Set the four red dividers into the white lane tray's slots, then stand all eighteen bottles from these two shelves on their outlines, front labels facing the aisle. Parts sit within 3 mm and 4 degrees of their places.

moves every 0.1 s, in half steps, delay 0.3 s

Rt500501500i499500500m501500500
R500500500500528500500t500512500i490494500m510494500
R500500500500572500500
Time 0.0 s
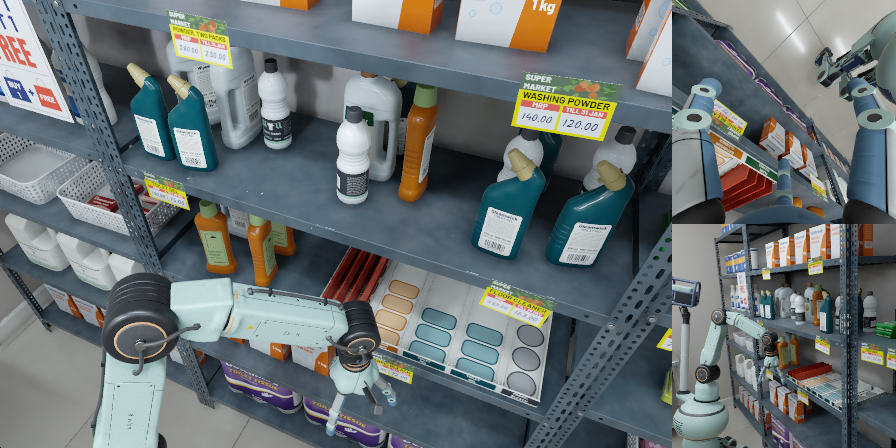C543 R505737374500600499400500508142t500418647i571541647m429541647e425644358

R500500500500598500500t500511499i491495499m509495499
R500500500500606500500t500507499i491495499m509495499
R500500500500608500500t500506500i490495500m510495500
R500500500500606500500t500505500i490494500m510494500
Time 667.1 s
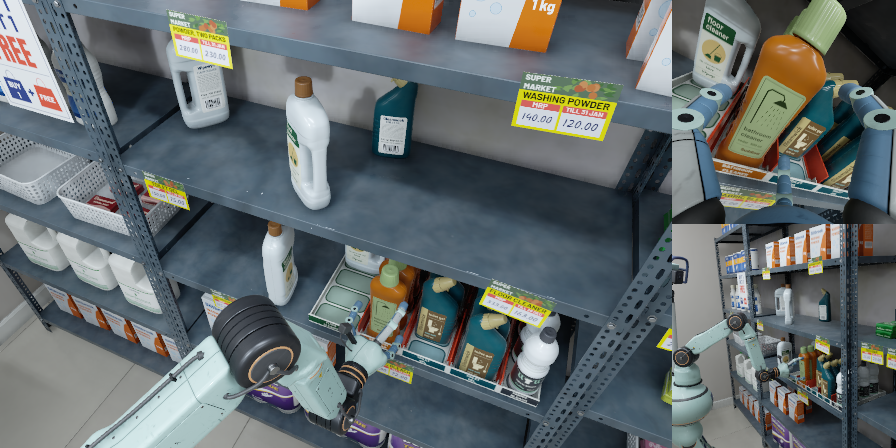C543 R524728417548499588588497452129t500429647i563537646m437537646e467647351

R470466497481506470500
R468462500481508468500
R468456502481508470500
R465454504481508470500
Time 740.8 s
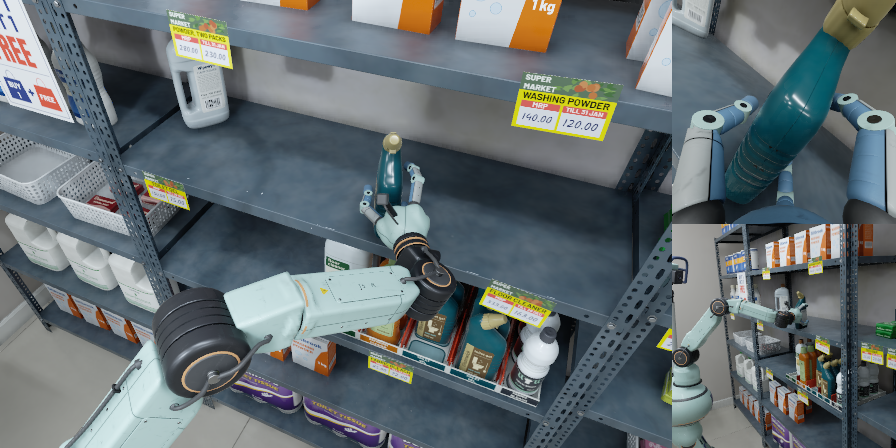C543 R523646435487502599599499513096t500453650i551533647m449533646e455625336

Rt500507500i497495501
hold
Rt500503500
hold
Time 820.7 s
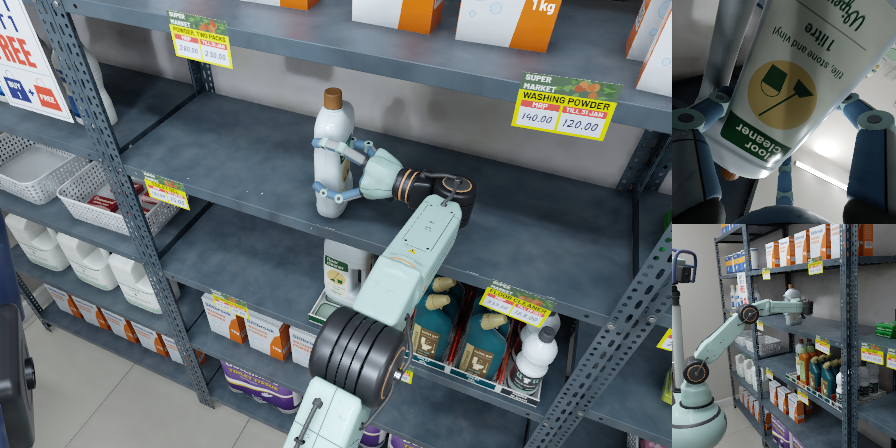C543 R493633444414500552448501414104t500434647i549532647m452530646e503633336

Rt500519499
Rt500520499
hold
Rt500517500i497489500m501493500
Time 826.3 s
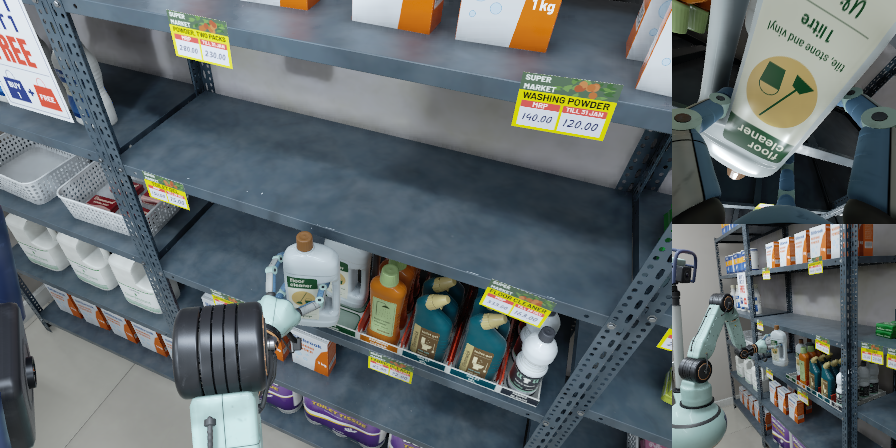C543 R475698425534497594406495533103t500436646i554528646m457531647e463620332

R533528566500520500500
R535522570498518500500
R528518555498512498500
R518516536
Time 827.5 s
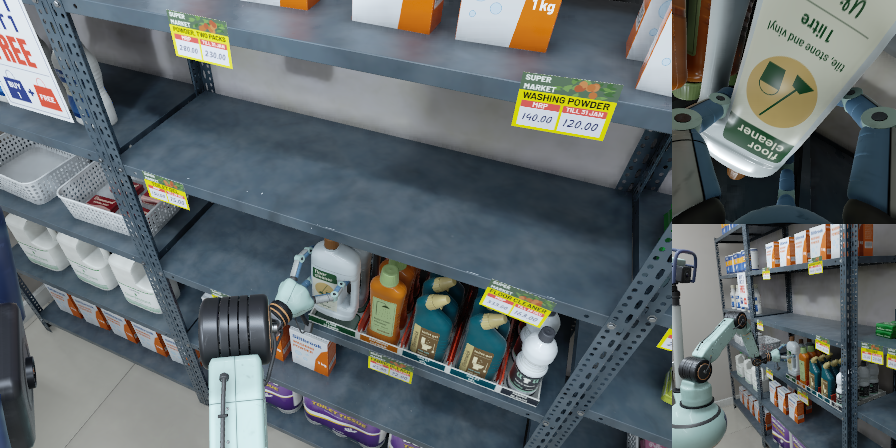C543 R488718449559497581419495559103t500436646i554528646m457531647e460646354

hold
hold
R498494498
hold
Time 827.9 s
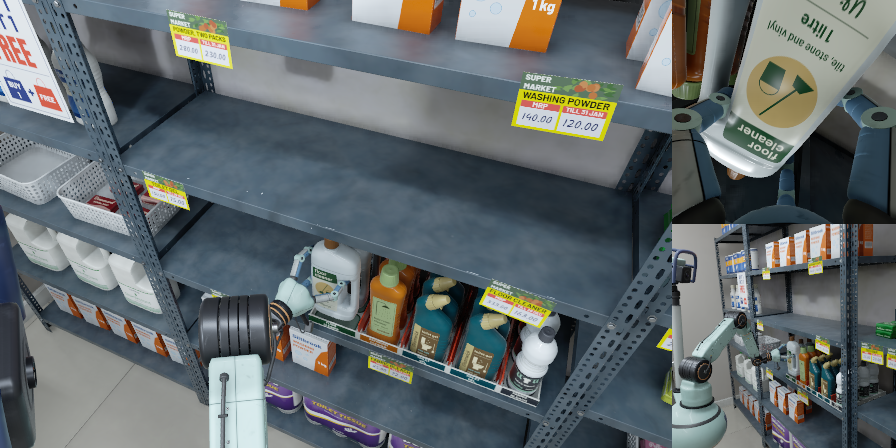C543 R488718449559497581419495559103t500436646i554528646m457531647e460646354

hold
hold
R502508500
R504520500500500496500
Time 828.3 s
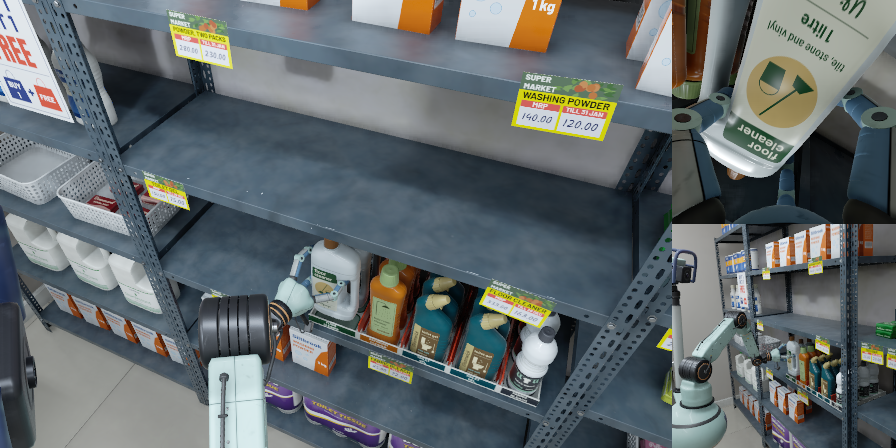C543 R488718449559497581419495559103t500436646i554528646m457531647e460646354

R504524500
R502520498
R500518498
R500512498
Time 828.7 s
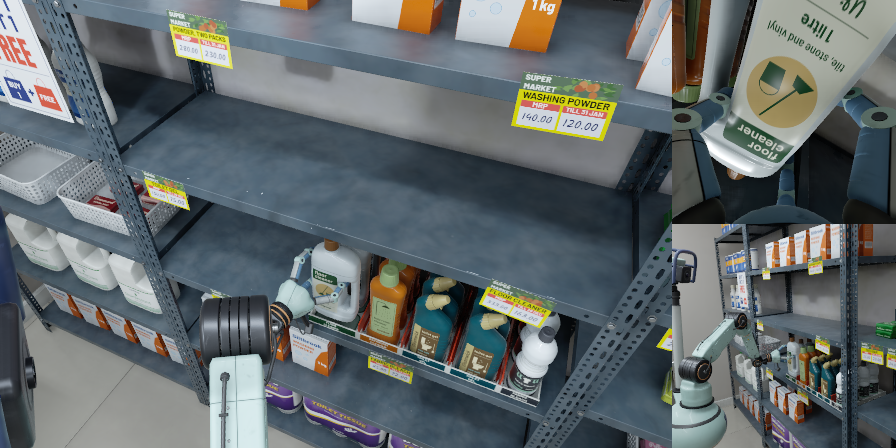C543 R489720449559497581419495559103t500436646i554528646m457531647e460648355

R500506498
hold
hold
hold
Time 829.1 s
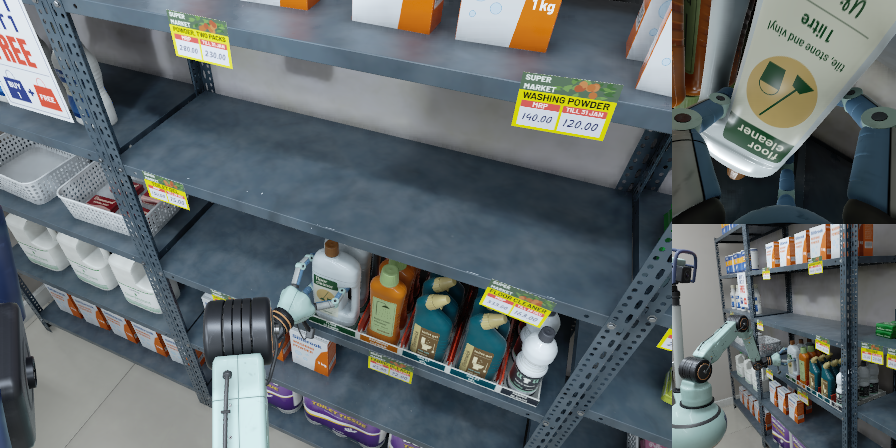C543 R489725449559496581419495559103t500436646i554528646m457531647e460652357

hold
hold
hold
R500500498500500500500t500511501i491491500m501496500
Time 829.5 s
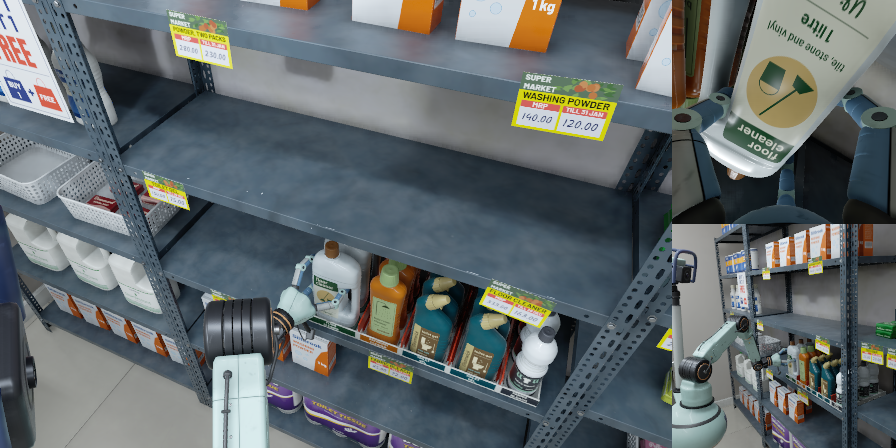C543 R489726449559496581419495559103t500436646i554528646m457531647e460652357

R500504500t500499500i500500501m500500501
R498502502t500498500i502501500m498501500
R494502501t500497500i504502500m496502500
Rt500494500i508505499m485506499
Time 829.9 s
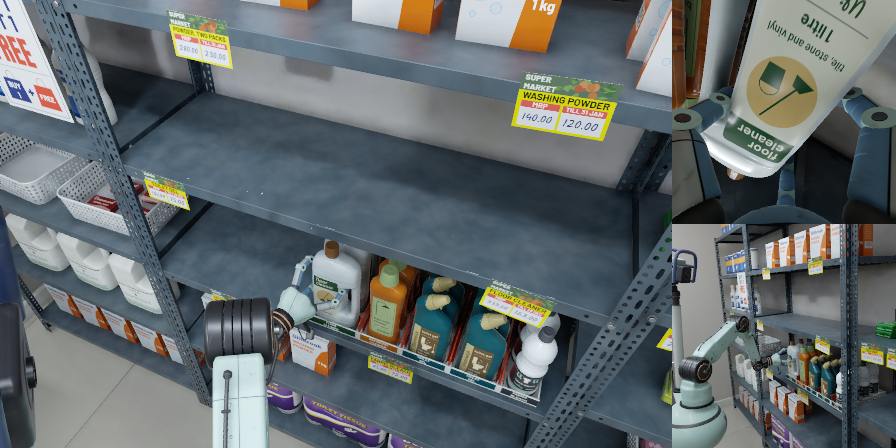C543 R489726449559496581419495559103t500435646i554528646m457532647e460652357

Rt500493501i509507500m484505500
Ri504505501m487502500
Rt500499501i500502501
Rt500501500
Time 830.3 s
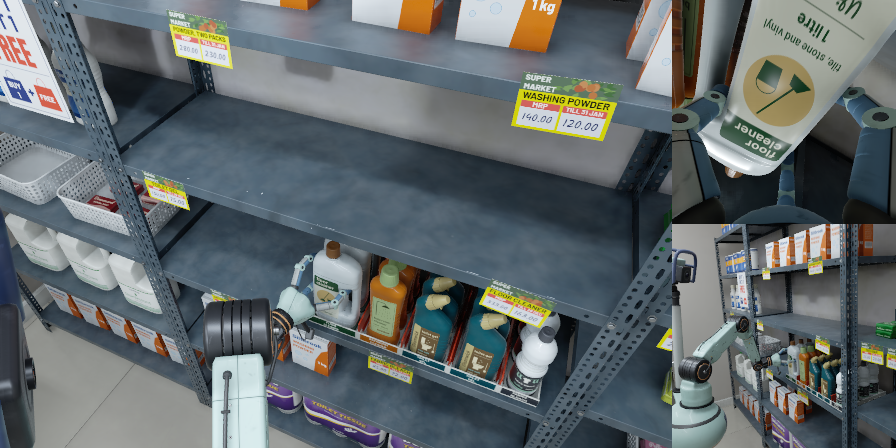C543 R488726449559496581419495559114t500429645i558530646m452534647e459653358

R500502502m499499499
Rt500501500i499500500
Rt500503500
hold
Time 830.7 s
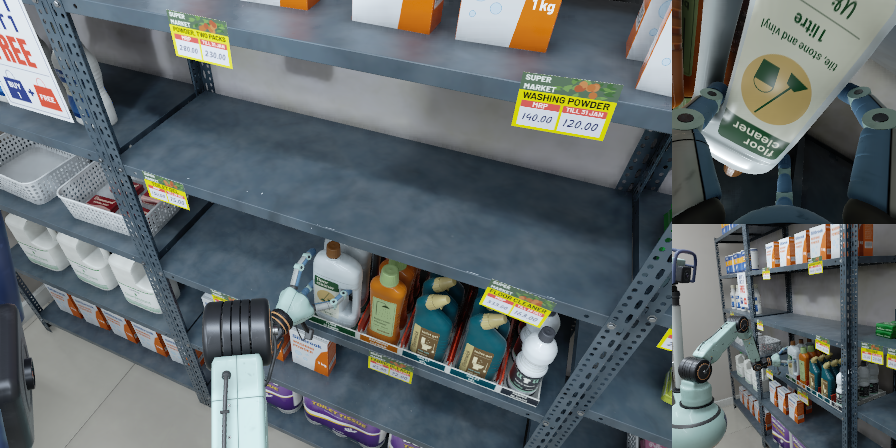C543 R488726449559496581419495559128t500426647i562535647m440536647e459653358

Rt500504500
hold
Rt500503500
hold
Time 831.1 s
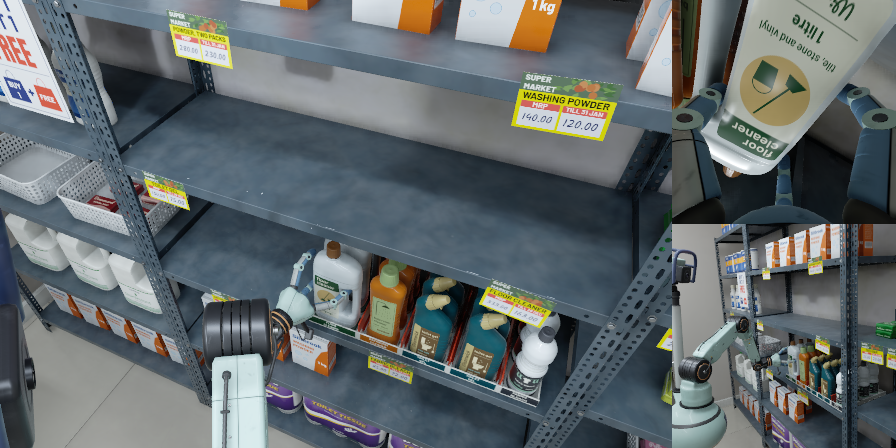C543 R488726450559497581419495559126t500427646i561535647m439535646e459653358

hold
R500500500t500503501
R502500498
hold
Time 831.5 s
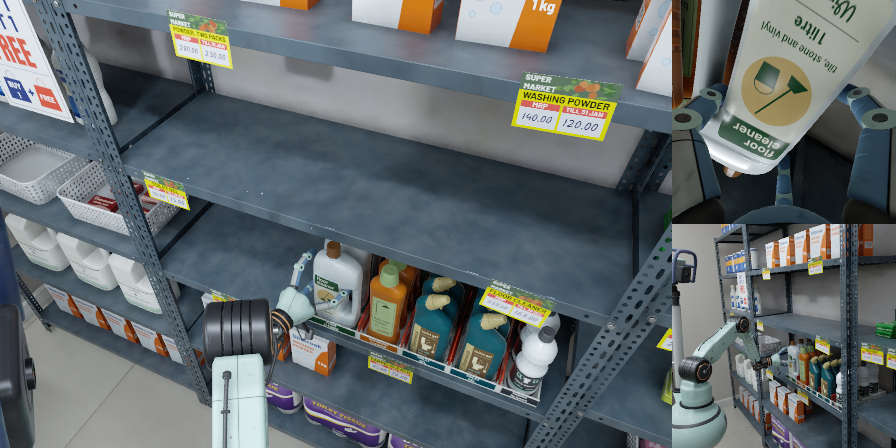C543 R488726450559497581419495559125t500429646i561535647m439535646e459653358

R500500500
hold
hold
hold
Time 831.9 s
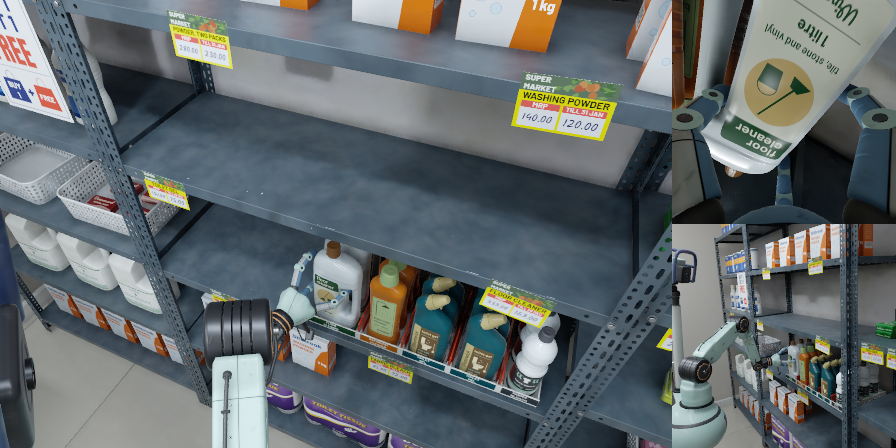C543 R488726449559497581419495559124t500430647i561535647m439535646e459653358

hold
R500502502t500501500
hold
hold
hold
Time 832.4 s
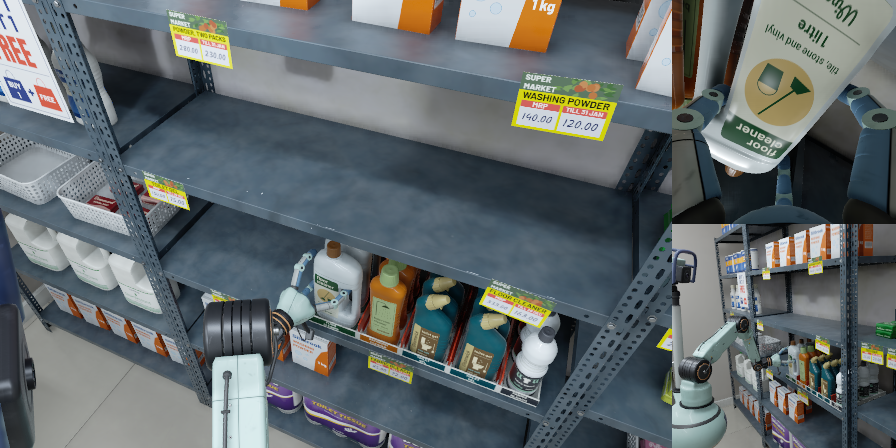C543 R488727449559496581419495559124t500430647i561535647m439535646e459653358

R494500485
R487500470t500501501
R482498462t500500501
R481500456t500499500
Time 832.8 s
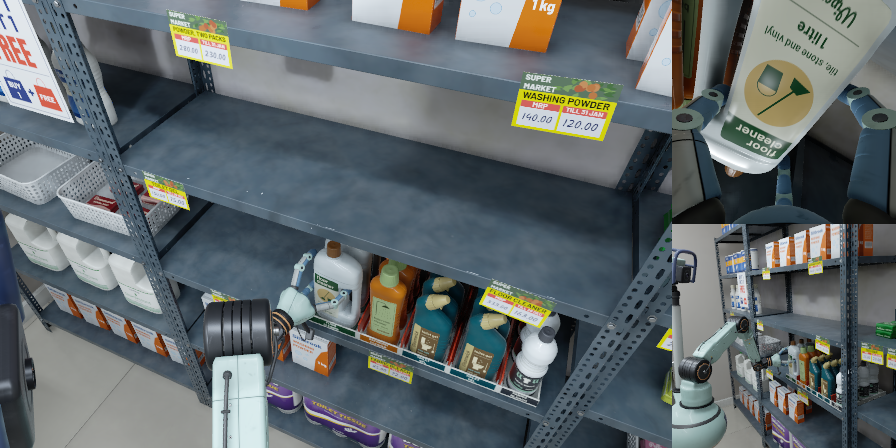C543 R488727450559496581419495559125t500430647i561535647m439535646e459653358

R485502456502500504500
R488500460505500509500
R496500465510500515500
R503502470516500520500
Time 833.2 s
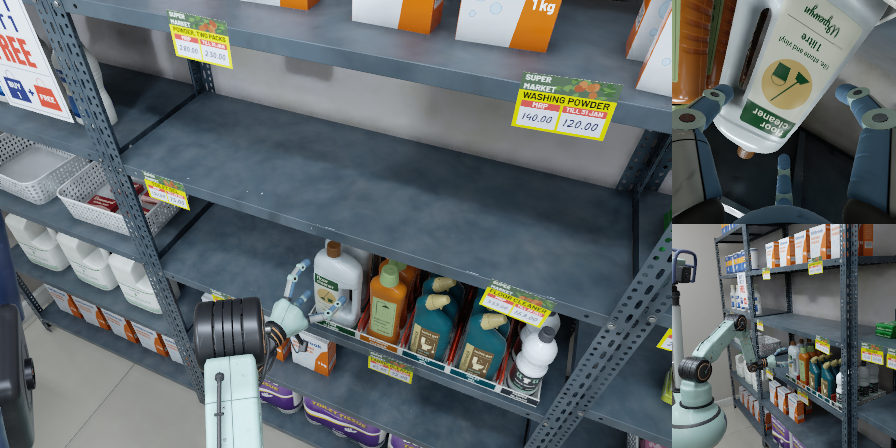C543 R484727440559497581419495558124t500430647i561535647m439535646e457650356

R513504471519500524500
R519504472521498528500
R525502473521498528500
R527502473521498528500
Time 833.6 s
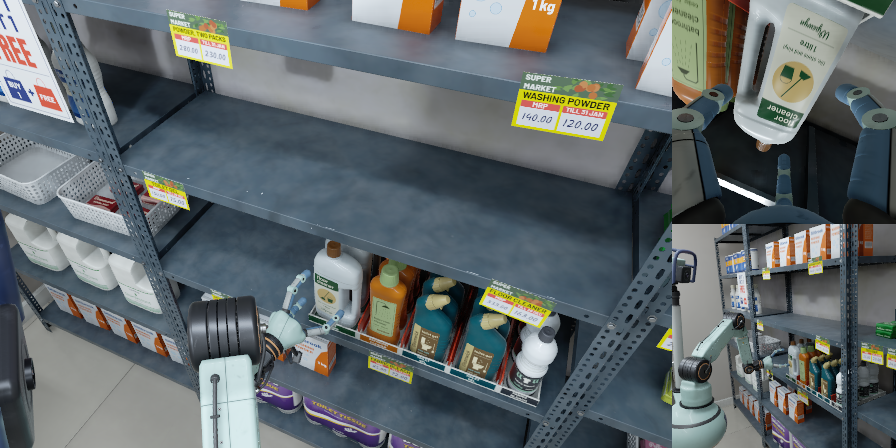C543 R484727433559497581420482557125t500430647i561535647m439535646e455648355

R531506473521500530500
R533506473521500530500
R535504474521498528500
R535506474519498528500
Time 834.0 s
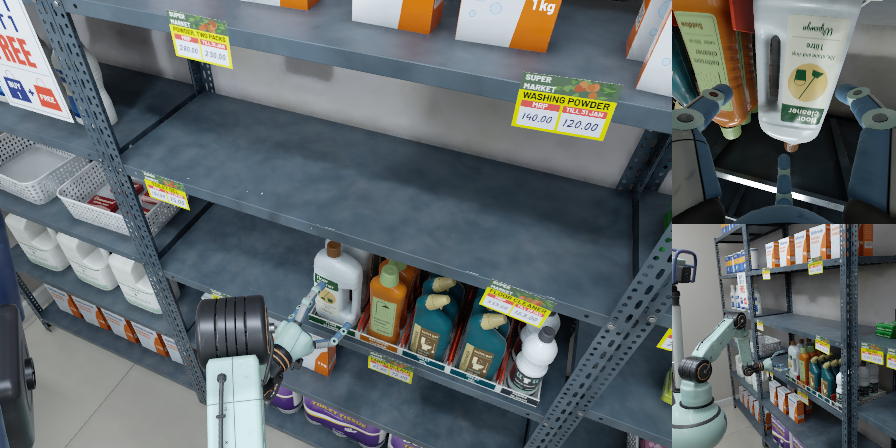C543 R490728426558497581427453550125t500430647i561535647m439535646e459647354

R537506474519498528500
R537504474521498528500
R537506474521500528500
R537506474521500530500
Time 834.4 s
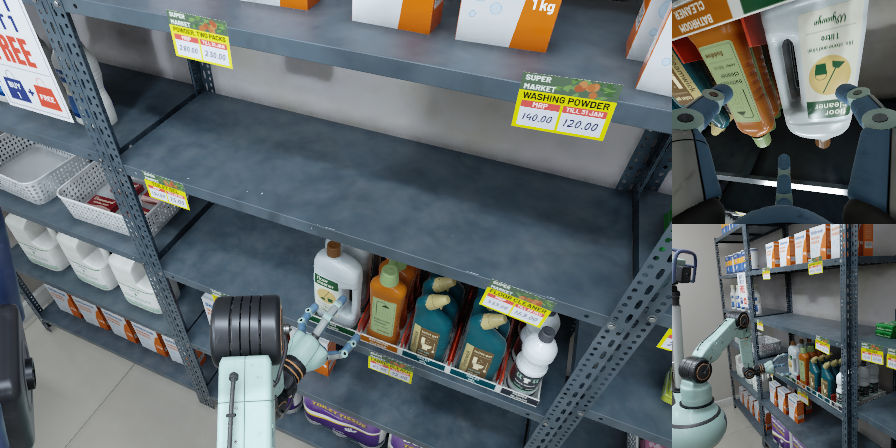C543 R497729420558498582440431540125t500430647i561535647m439535646e464646354

R537506474521498530500
R539504474519498528500
R539504474519500528500
R537506474521500530500
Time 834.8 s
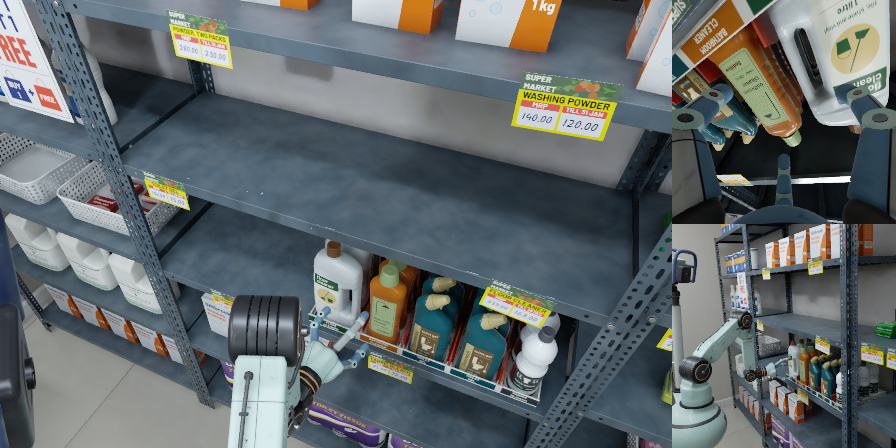C543 R505731415557498582458413527125t500430647i561535647m439535646e471646354

R537506474521498528500
R539506474521498528500
R539506474519498530500
R537506474519500530500
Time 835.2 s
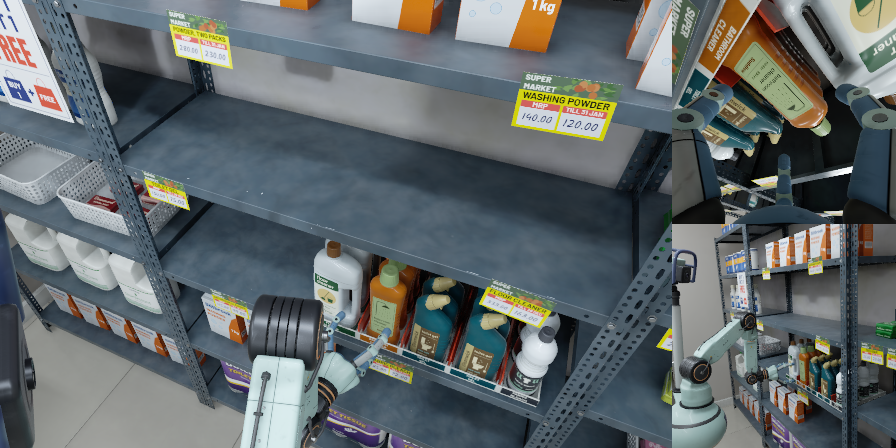C543 R514732409557498582479403513125t500430647i561535647m439535646e478646354

R537504474521500528500
R537506474521498528500
R539506474519498530500
R539504474519498530500
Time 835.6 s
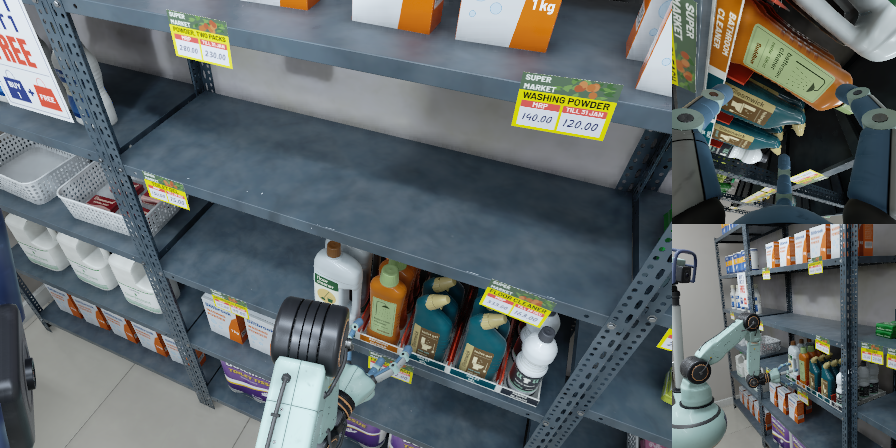C543 R522733403557499582502400497125t500430647i561535647m439535646e487647353

R537504474521500528500
R537506474521500528500
R537506474519498528500
R539506474519498530500
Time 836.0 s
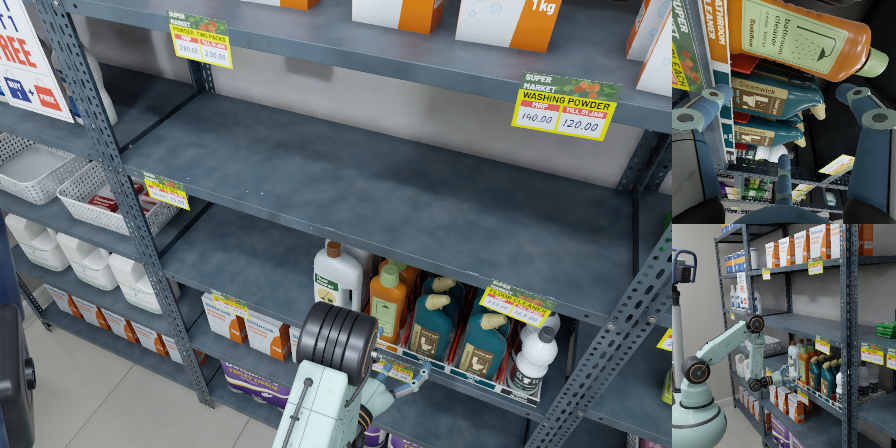C543 R531734397556499583525405482125t500430647i561535647m439535646e497648351

R539506474519500530500
R537504474519500530500
R535504472519498530500
R535504472519498528500
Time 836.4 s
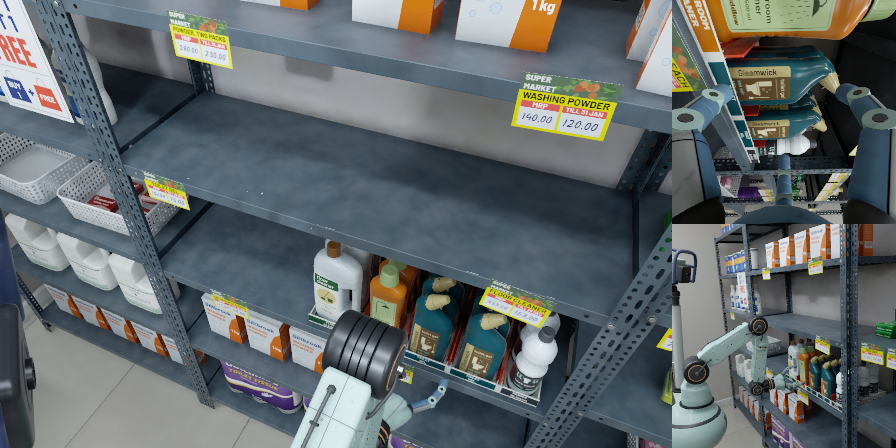C543 R539735391555499583545416469125t500430647i561535647m439535646e506650347

R536504470519500528500
R536502470519500530500
R534502469519498530500
R532502467521500530500
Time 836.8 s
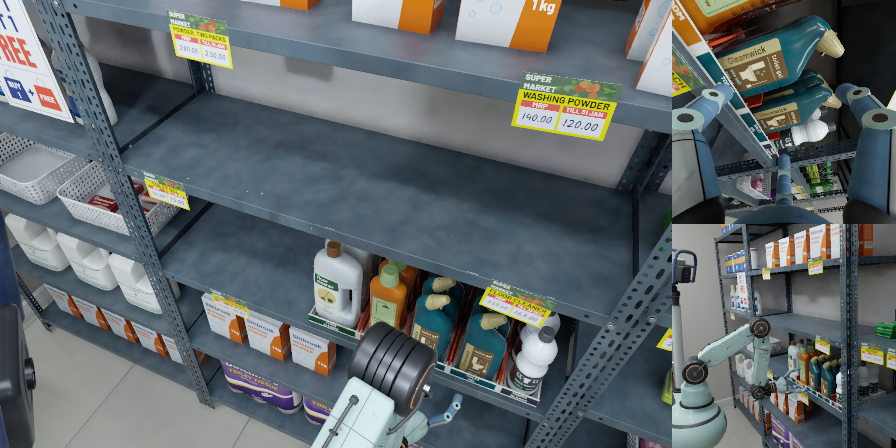C543 R547736385555500584563434458125t500430647i561535647m439535646e516651342

R528502465521500530500
R526500465519500530500
R524498460519500528500
R521496456519500528500
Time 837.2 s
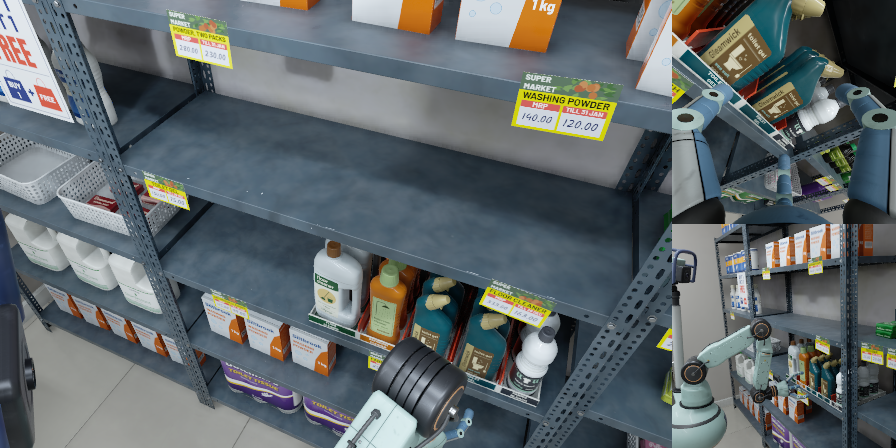C543 R554737378555500584576458450125t500430647i561535647m439535646e524651336

R517494452517502528500
R514492449517502526500
R507490454514502522500
R504490464508502515500
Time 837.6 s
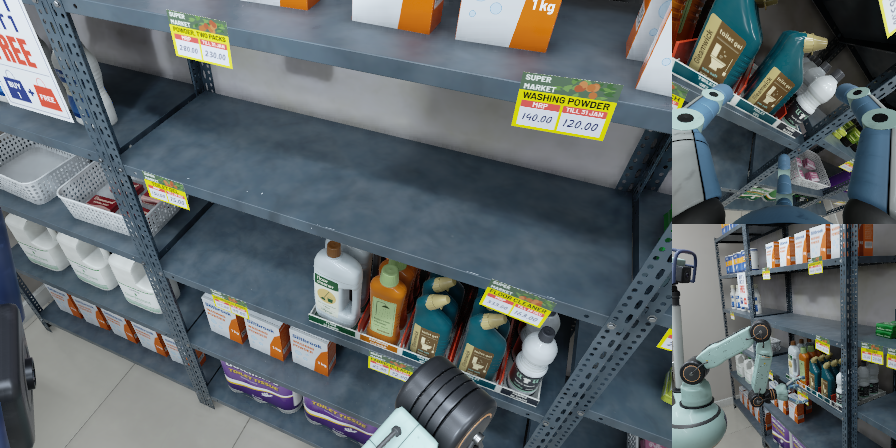C543 R559736368555500584583484446125t500430647i561535647m439535646e532651328

R502494480505500507500
hold
hold
hold
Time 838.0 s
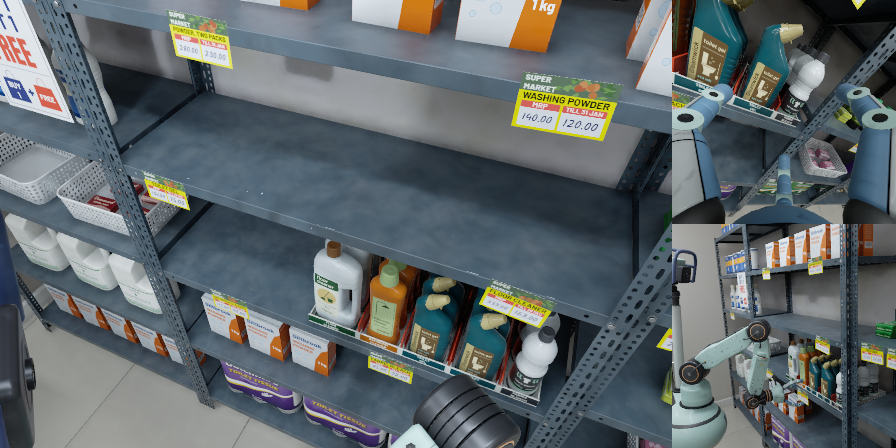C543 R560734360556501583583500444125t500430647i561535647m439535646e537649320

hold
B500502500
B500504500
B501507500
B501510500
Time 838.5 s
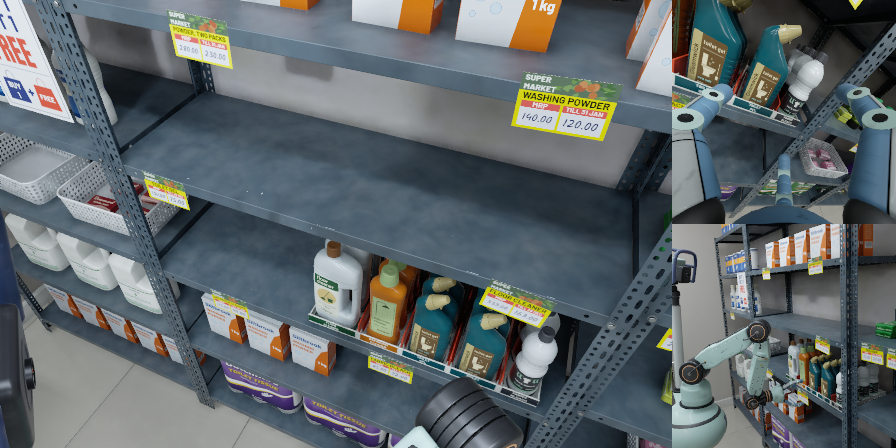C543 R560734359556500583583501444125t500430647i561535647m439535646e537650319

B501513500
B501515500
B502517500
B502520500
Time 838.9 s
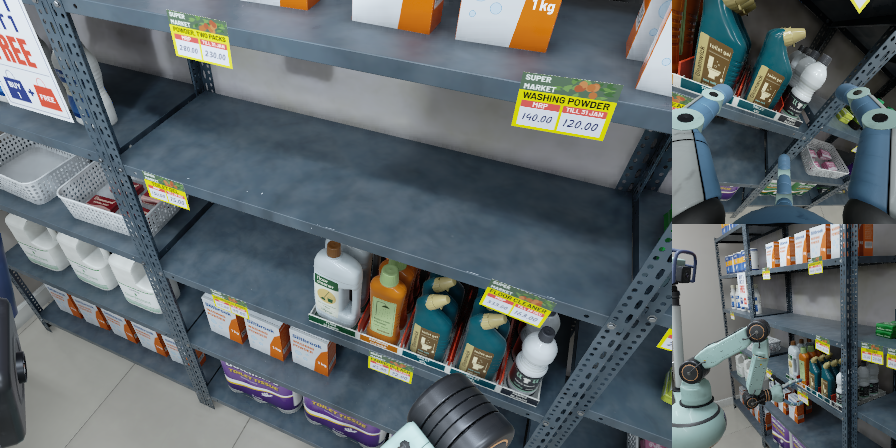C543 R557734361556500583583501444125t500430647i561535647m439535646e535650321

B502523500
B502525500
B502527500
B503529500
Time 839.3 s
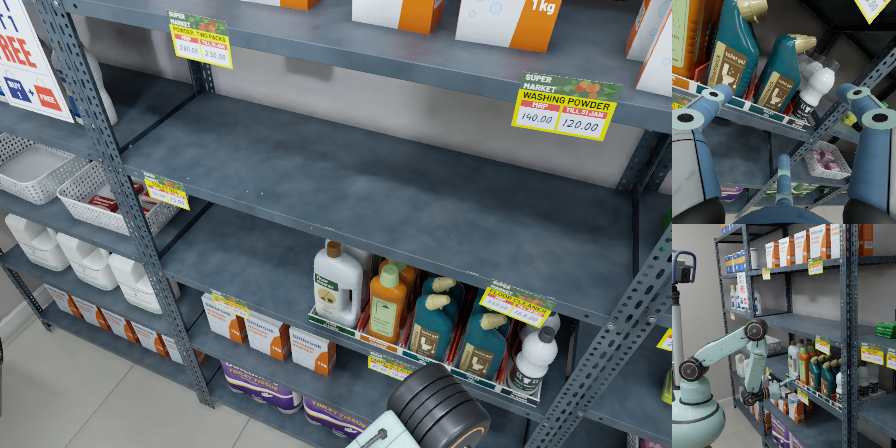C543 R550734365556500583583501444125t500430647i561535647m439535646e528650325

B503531500
B503532501
B503533501
B503535500
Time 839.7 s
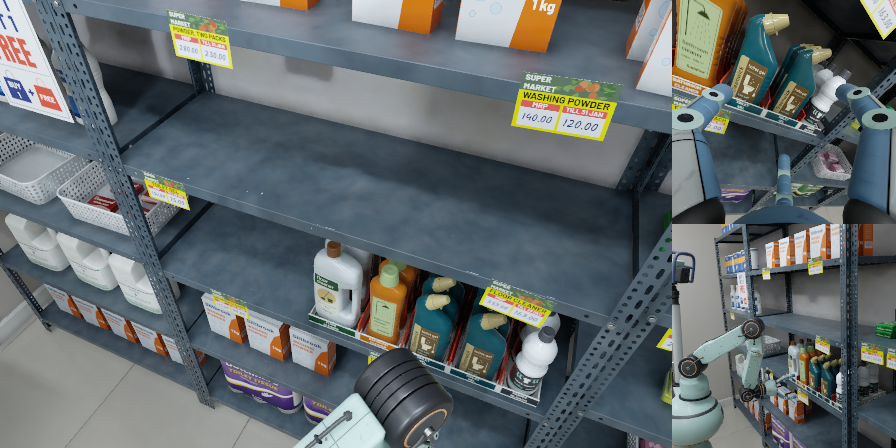C543 R539734371556500583583501444125t500430647i561535647m439535646e518650330

B503536500
B503538500
B504538500
B504539500
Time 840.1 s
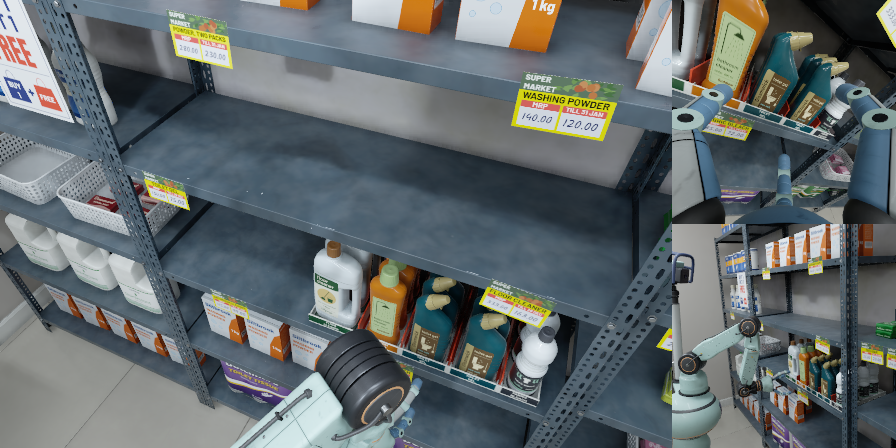C543 R528734377555500583583501445125t500430647i561535647m439535646e505650338

B503538500
B503539500
B504539500
B504539500
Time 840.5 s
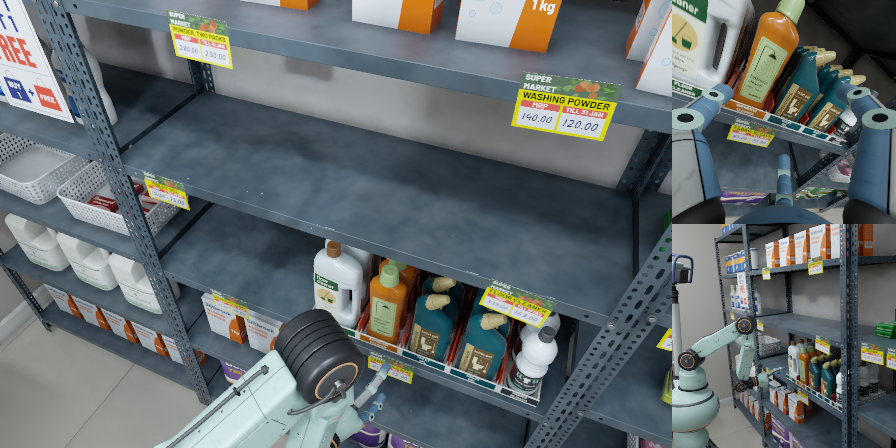C543 R511734387555500583583501445125t500430647i561535647m439535646e490650346

B503538500
B503538501
B503537501
B503536500
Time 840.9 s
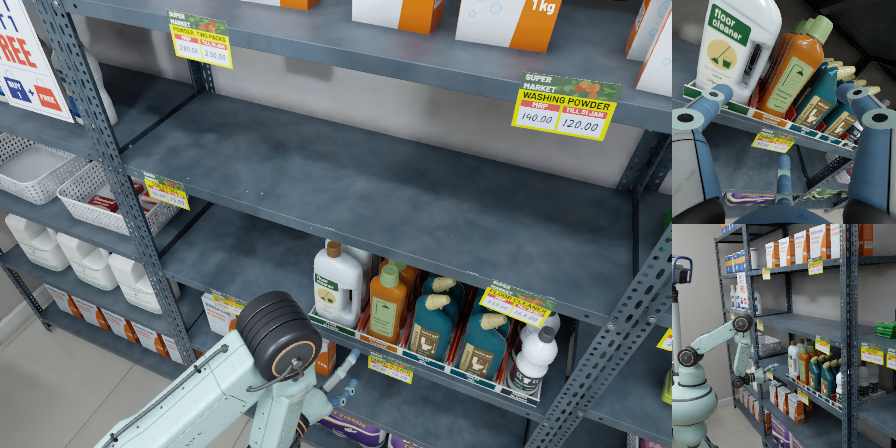C543 R496734395555500583583501445125t500430647i561535647m439535646e475650355

B503534500
B503533500
B503531500
B503529500
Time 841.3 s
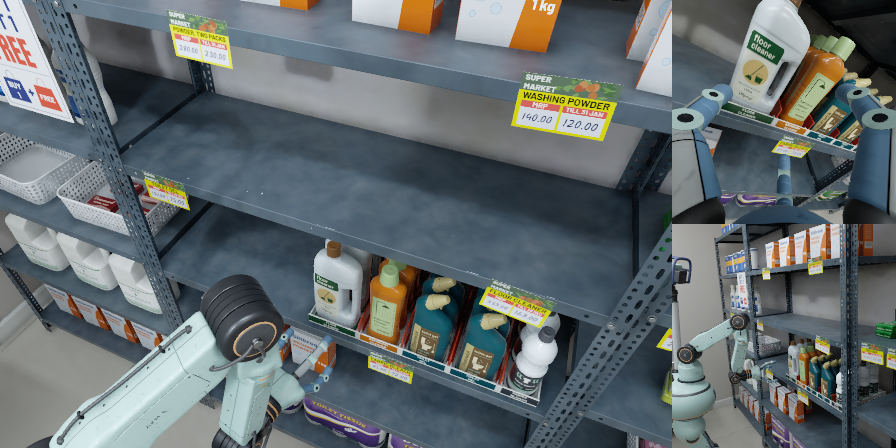C543 R481734403555500583583501445125t500430647i561535647m439535646e460650363

B503527500
B502525500
B502523500
B502521500
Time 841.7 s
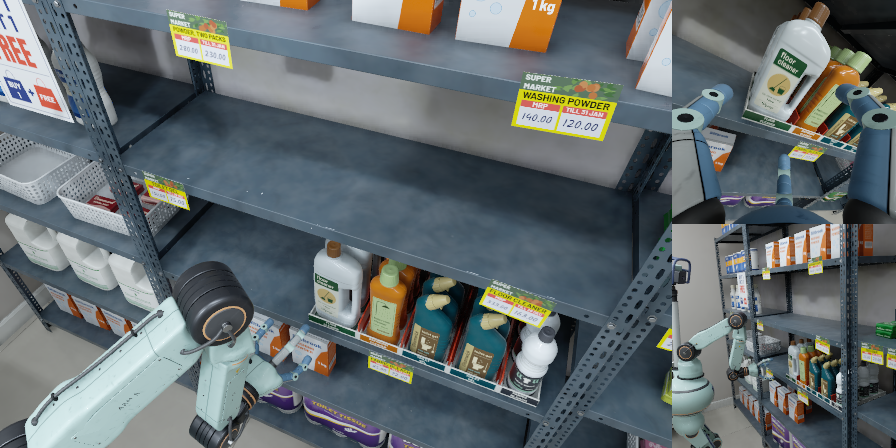C543 R470734410555500583583501445125t500430647i561535647m439535646e448650369

B502519500
B501516500
B501513500
B501510500
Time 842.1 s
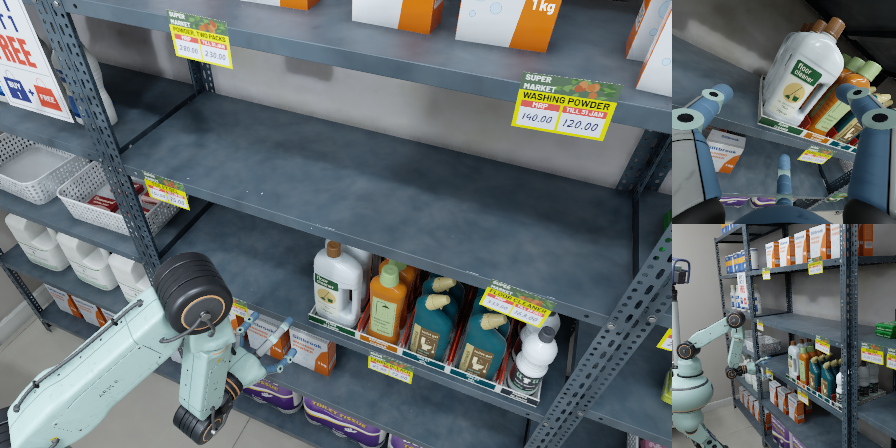C543 R461734415555500583583501445125t500430647i561535647m439535646e439650374

B501507500
B500505500
hold
hold
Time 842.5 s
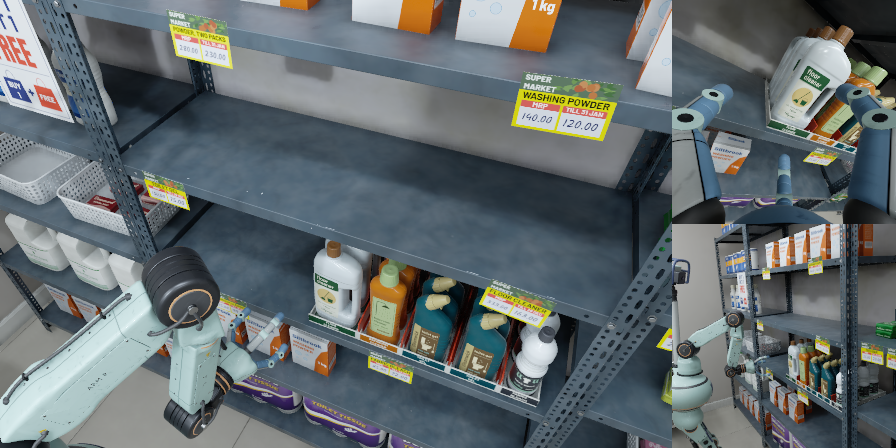C543 R456734417555500583583501445125t500430647i561535647m439535646e434650377

hold
hold
hold
hold
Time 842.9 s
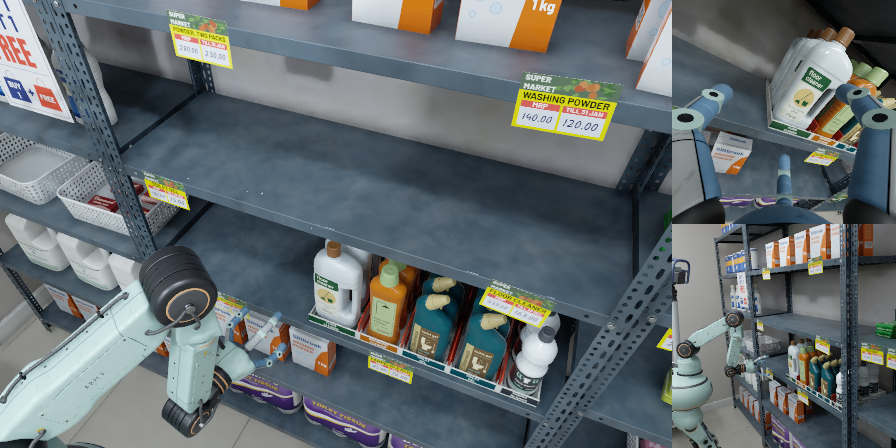C543 R455734418555500583583501445125t500430647i561535647m439535646e432650378

R506500515
R512500534
R517500548
R518500552
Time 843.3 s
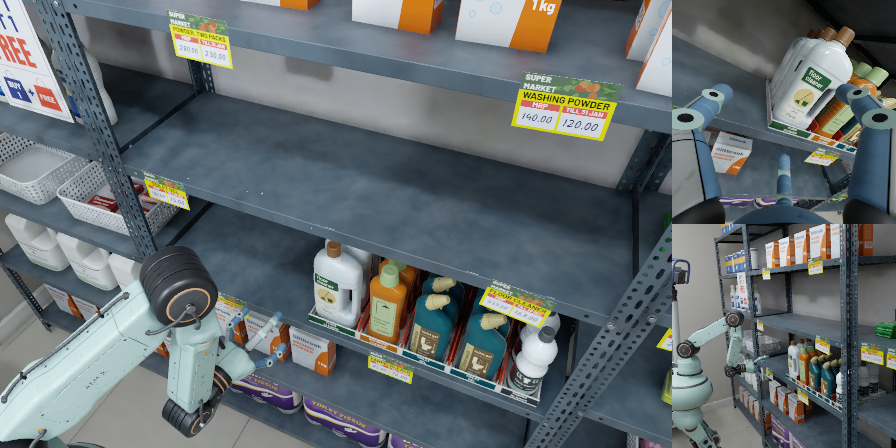C543 R456734418555500583583501445125t500430647i561535647m439535646e432650378

R515500546
R510500533
R506500517
hold
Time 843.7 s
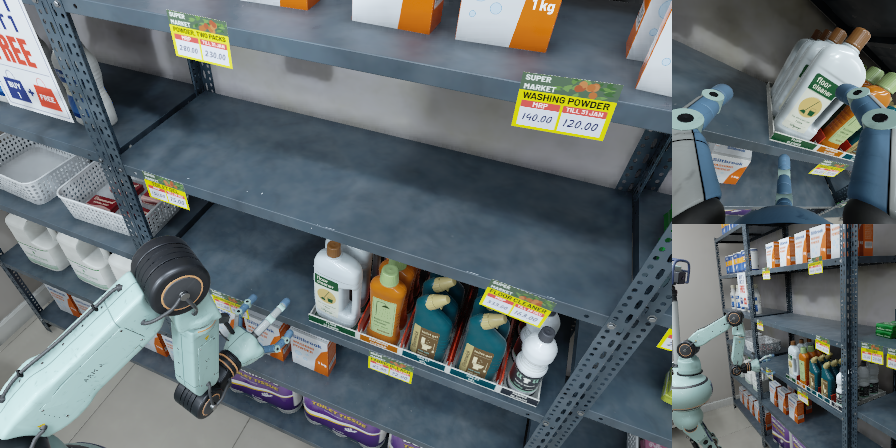C543 R459734428555500583583501445125t500430647i561535647m439535646e428648383

hold
hold
hold
hold
hold
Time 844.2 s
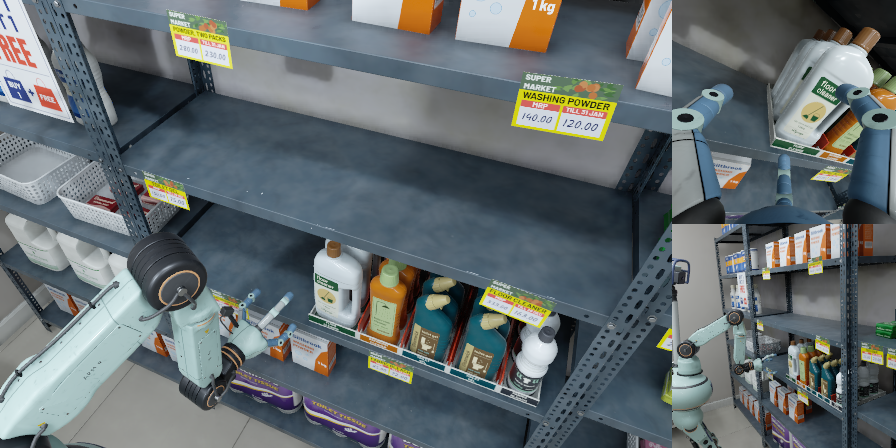C543 R461734431555500583583501445125t500430647i561535647m439535646e426648384

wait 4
R505500513500506500500t500488500i510506500m490506500
R509500529500514500500
R511498547500522500500
R513498562500528500500m498501500
R513498568500532500500
R514498570500534500500
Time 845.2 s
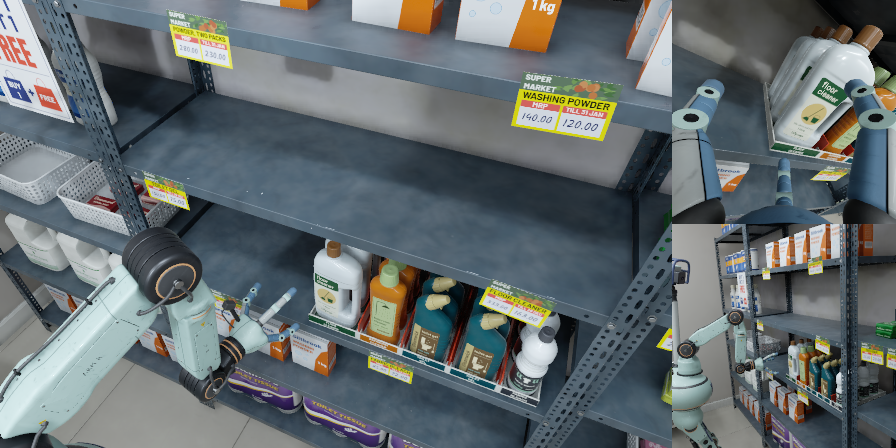C543 R462734436561500579579501439142t500419647i570541647m430541646e424648388

R514498570500534500500
R516498572500536500500
R516498572500536502500
R514498572500534502500
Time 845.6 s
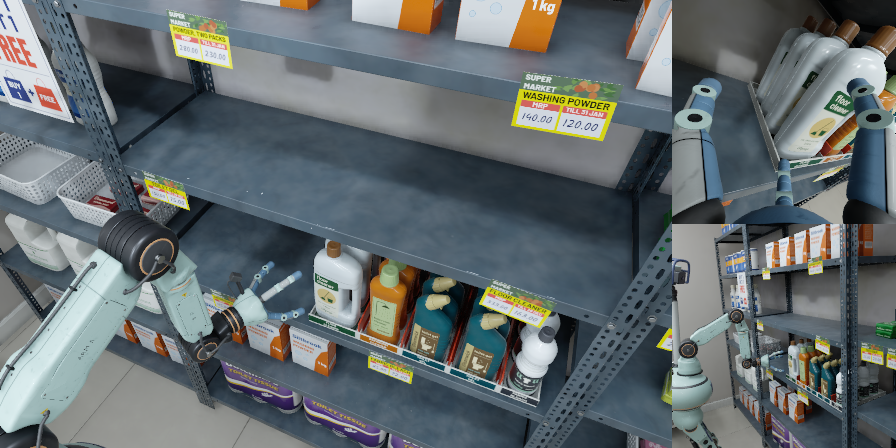C543 R466734450578499563563501422142t500418647i571541647m429541646e410648399

R515498568500530500500
R514500560500528500500
R509498547500522502500
R505498531500514502500
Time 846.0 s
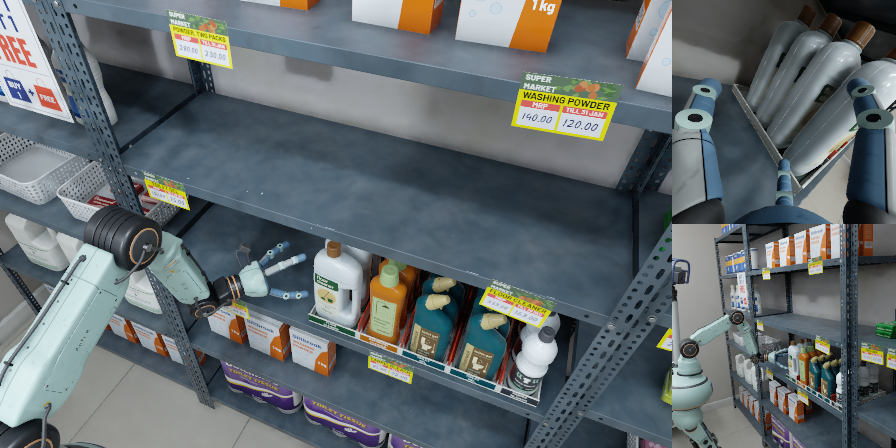C543 R470733465591499541541501409142t500418647i571541647m429541646e400653408

R502500514
hold
hold
hold
